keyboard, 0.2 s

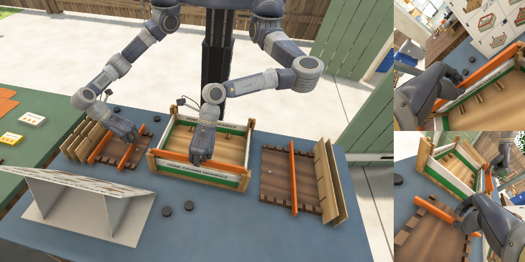R -268 683 590, 7 100 -2, 97 -7 -25, 15, tips 15 32 124, 23 62 125, 6 61 125, -10 40 66, -22 39 59. L 8 619 445, 0 100 -2, 31 2 95, 3, tips 15 -38 125, 24 -56 125, 5 -55 125, -10 -43 56, -22 -42 51. Base. Camera 749, 1 73 69, 100 -1 0

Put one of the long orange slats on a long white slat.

R> f6 s1 j1 x1 L> f8 w1 x3
